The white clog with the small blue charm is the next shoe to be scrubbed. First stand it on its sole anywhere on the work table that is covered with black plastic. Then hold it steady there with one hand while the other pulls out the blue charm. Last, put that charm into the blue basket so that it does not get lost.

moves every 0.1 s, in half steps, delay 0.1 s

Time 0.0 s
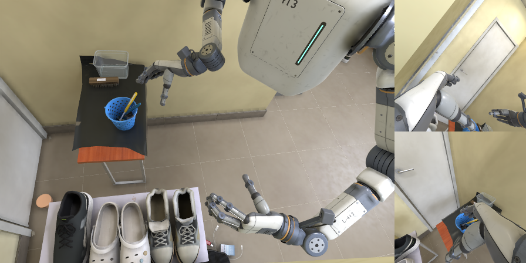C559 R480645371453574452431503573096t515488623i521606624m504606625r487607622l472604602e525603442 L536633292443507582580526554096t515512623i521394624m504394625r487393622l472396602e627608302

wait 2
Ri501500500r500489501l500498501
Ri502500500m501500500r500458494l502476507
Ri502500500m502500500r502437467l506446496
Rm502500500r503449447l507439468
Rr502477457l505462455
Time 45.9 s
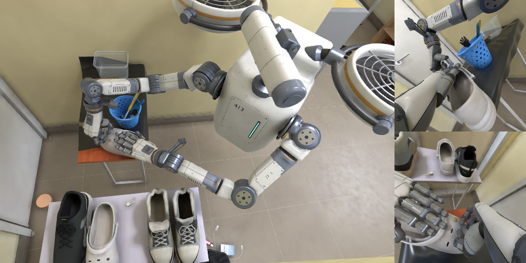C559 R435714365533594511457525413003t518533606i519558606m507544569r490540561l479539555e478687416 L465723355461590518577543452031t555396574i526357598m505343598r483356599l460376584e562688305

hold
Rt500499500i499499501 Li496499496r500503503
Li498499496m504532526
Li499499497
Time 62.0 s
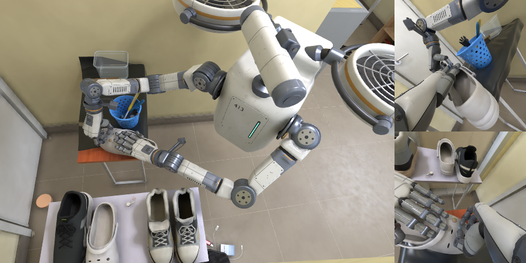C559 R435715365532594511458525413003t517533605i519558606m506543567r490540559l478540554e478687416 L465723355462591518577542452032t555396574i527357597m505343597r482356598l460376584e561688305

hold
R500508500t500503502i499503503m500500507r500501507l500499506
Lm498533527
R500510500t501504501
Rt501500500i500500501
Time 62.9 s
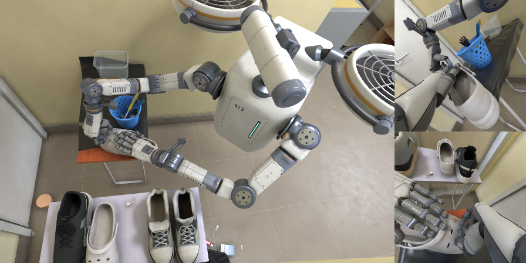C559 R434715365532594511457525413000t517536604i519557605m506543572r491541564l479539558e478687416 L465723355462591518577542452032t555396574i526357597m505343597r482356597l460376585e562688305

Rm500500497r499500497
Rm500500497l501500498 Li501502502
Rm500500497r500500497l500500498 Li501503503r501501501
Li501502502m498531526r501500500
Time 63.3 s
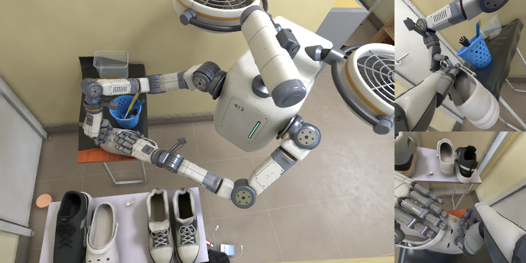C559 R435715365532594511457525413000t517536605i519557606m507543568r490540561l479539555e478687416 L465723355461591518577542452032t555396574i527357597m505343597r483355598l460376585e562688305

Rm500500497r500501497l500500498 Li501500500
R500508500 Li501499499r501501501
R500504500 Li501499499m498533527r501500500
R499500498t501509497i501493498m500501498r500501498l500501499 Li501499498
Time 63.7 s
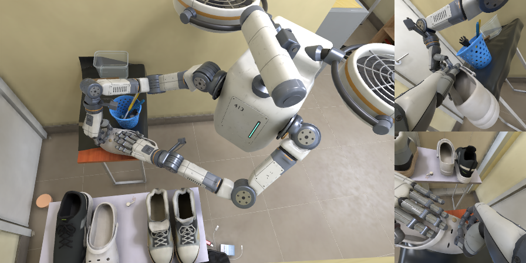C559 R434715365532594511457525413000t517536605i519557606m507543565r490541558l479539553e478687416 L465723355462591518577542452032t555396574i527356597m504342596r483355597l460376585e562688305

R497498500 Li501499499r501501501
R497498500 Li501499498r500501501
R496496498t501504498i501495498r500501500l500501500 Li501500500
R496496498t501502499i500497499m500500502r500500502l500501501 Lr500501501
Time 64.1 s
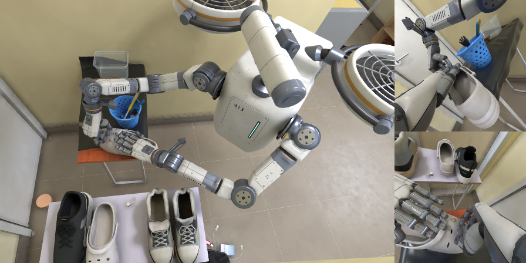C559 R434714365533594511458525413000t517537606i519557607m507544563r490542556l478540552e478687416 L465723355462591518577542452032t555396574i527356596m504342596r483355597l460376585e562688305

Rm500500504r500500503l501500502 Li501500499
Li500501500
Rm500500503r500500502l501499502 Li501500499
Rt501504498i501495497r500499502 Li500501500r500501501
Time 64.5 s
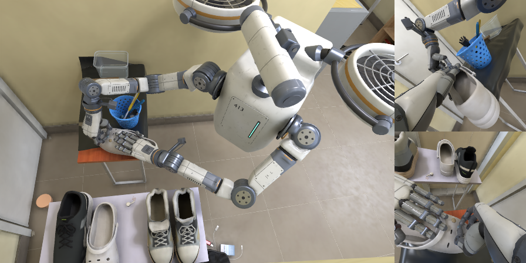C559 R434713365533594511458525413000t517537606i518558608m507544567r490542559l479540554e477687416 L465723355462591518577542452032t555396574i527357597m504343597r482355597l460376584e562688305

R496498501m500500502 Li500500499m499533527
R494494499l500500501 Li500500498
R494492499 Li501499497r501501501
Rt500504498i501494496 Li501499496m500533527
Rt500504498i501493495m500500499
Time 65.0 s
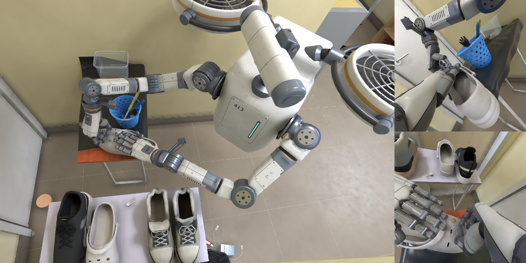C559 R434713365533594512458526413000t518537606i518558609m507544569r490541561l479540555e477686416 L465723355462591518577542452032t555396574i527356597m503343596r482355597l460376585e562688305

Ri502492495r500501499l500500499 Li501498495
Rt500505498i502492494 Li500501498r501501502
Ri502491494m500500499 Li499501502
Rt501506497r500500499 Li499502505m500533528
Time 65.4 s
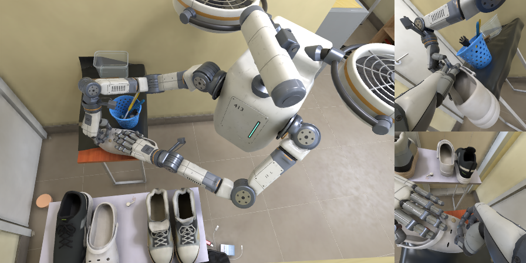C559 R434713365533594512458526413000t518537606i518558610m507544568r490542560l478540555e477686416 L465723355462591518577542452033t555396574i528355592m504342596r482355597l460376585e561688305

Rt501507497i502490493m500500498l500501499
Ri502489492r499500498 Li500503504r501502502
Rt500508496i502488492l500501499 Li500501502m500531526
R494492499t501509495i503488491m500500499l501500499 Lr501502501
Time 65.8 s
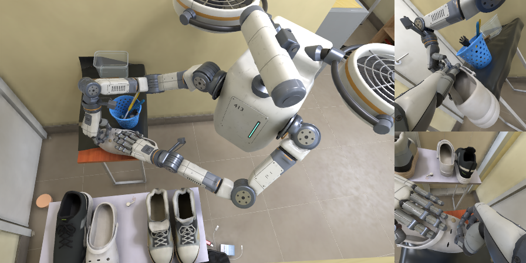C559 R434713365533594512458526413000t518538606i518558610m507544566r490542559l478541554e477686416 L465723355462591518577542452032t555396574i527356596m504342596r482355598l460376585e562688305

R493490497i503487490r500501499 Lr500501501
Rt501510495i503486490m500501498r500501499l501500499
Rt502513493i500489494r500501499l500501499 Lm500530526
Rt502515491i500493498r500501498l500501499
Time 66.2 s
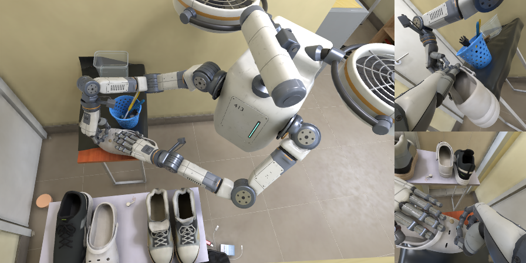C559 R433711364532594511458525413000t517536608i521552604m507544565r490542558l479541553e476685415 L465723355462591518577542452032t555396574i527356596m504342596r482355597l460376585e561688305

Lr501502502
Rt501511493m500500499l500500499
Rt501509495 Li499501501m501530526
R498500501t501507496i501493496
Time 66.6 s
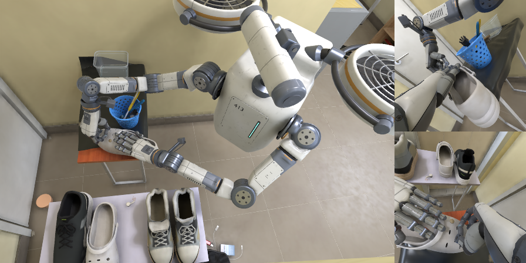C559 R433711364532594511458525413000t517540606i519553606m507545564r490543556l478542551e476686415 L465723355462591518577542452032t555396574i527356596m504342596r482355597l460376585e561688305

R497496500t501506497i501494497 Li499502501
R494492499t501505497i501495497 Li500501499
R493492497e492488506 Li499502501
R496494498t501505497i501496497 Li499501500
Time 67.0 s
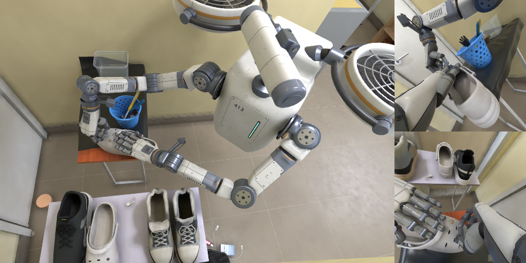C559 R433710364533594511458525413000t517540606i519553607m507545563r490543556l478542551e476685415 L465723355462591518577542453032t555396574i527356595m504342596r482355597l460376585e561688305

Ri501496498 Li500500499
Rt501505498
Ri501497498 Li499502504r501502503
R498500501t501504498 Li499503505
